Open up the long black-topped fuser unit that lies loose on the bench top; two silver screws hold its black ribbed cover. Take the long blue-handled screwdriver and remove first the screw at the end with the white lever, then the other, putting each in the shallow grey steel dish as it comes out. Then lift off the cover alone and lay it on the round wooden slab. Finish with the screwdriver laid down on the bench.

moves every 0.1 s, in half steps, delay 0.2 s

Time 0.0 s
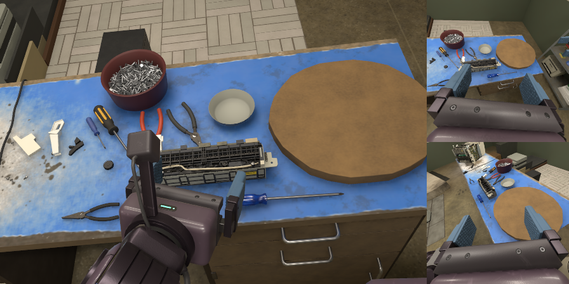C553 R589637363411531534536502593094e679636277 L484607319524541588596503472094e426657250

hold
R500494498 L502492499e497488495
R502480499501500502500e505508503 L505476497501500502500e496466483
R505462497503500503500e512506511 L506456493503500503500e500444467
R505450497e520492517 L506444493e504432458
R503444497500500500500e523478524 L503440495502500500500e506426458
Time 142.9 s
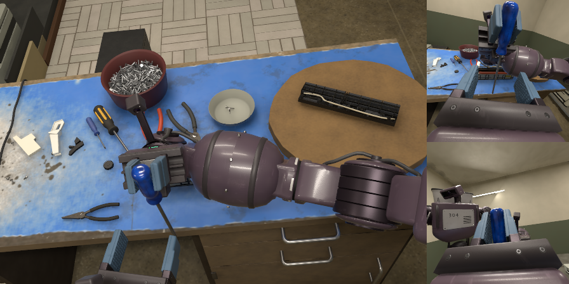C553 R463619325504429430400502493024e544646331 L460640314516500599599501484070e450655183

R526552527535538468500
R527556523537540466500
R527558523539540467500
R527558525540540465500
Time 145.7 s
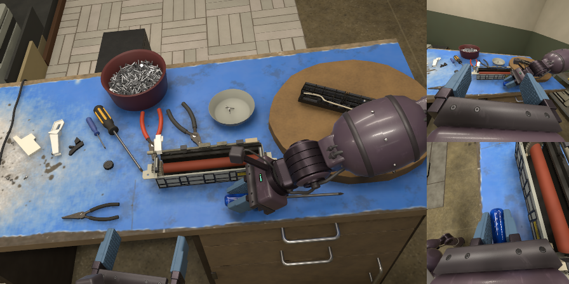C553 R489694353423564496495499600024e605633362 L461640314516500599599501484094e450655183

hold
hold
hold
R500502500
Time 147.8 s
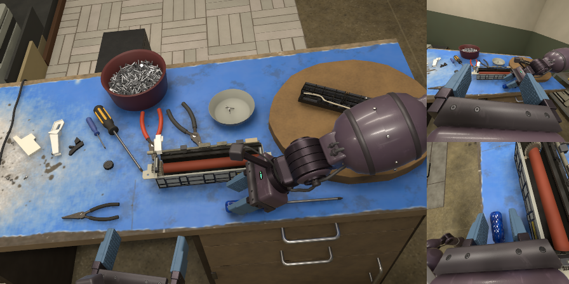C553 R489691354423564496495499600042e605632363 L461640314516500599599501484094e450655183

R535412501500500500540e538438520
R543410501500500500540
R545412501500500500528
R543420501
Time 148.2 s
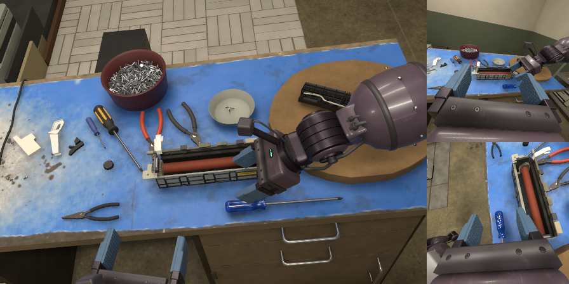C553 R495671354423564497495499600073e612620367 L461640314516500599599501484094e450655183

R533440500
R520464501 L500500500
R508484502
R502494500
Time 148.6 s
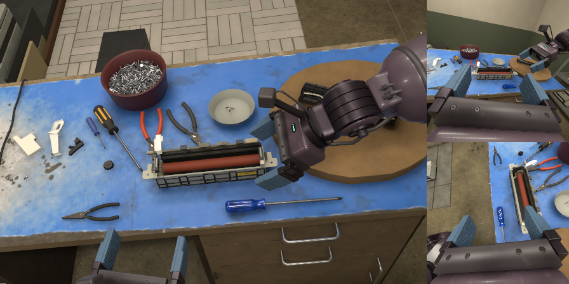C553 R503655354424564497495499600094e621607369 L461640314516500599599501484094e450655183

hold
hold
hold
hold
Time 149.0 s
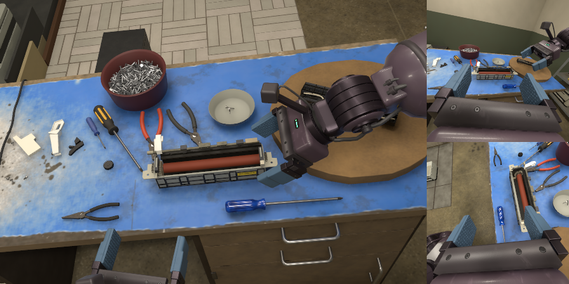C553 R504654354424564497495499600094e623605369 L461640314516500599599501484094e450655183

hold
hold
hold
hold
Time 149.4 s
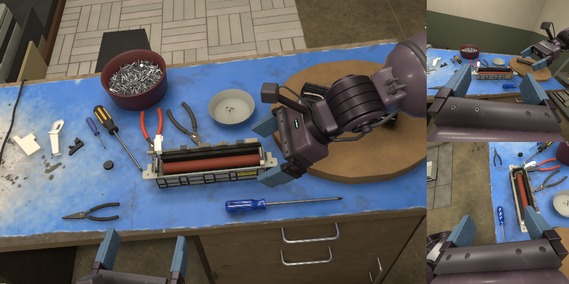C553 R504654354424564497495499600094e623605369 L461640314516500599599501484094e450655183

hold
hold
hold
hold
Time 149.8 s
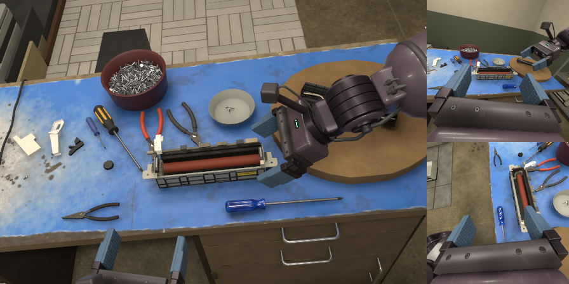C553 R504654354424564497495499600094e623605369 L461640314516500599599501484094e450655183

done
